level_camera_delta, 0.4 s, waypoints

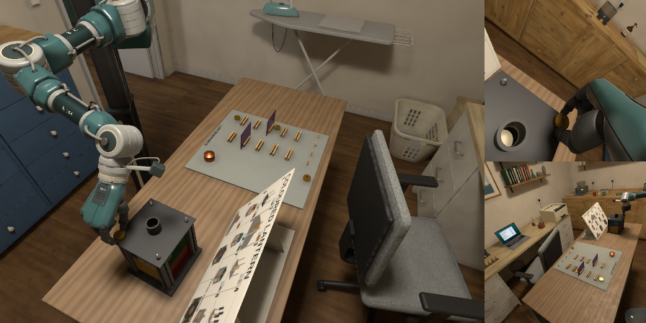R -275 586 352, 0 100 0, -38 0 -92, 8, tips 12 31 123, 16 63 125, 7 45 63, -10 43 56, -22 42 51. Base. Camera 769, 1 70 71, 100 -2 0

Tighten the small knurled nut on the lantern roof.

R500500500501522500492t512540479i507460478m500500500r500500500l501499500 B500500500
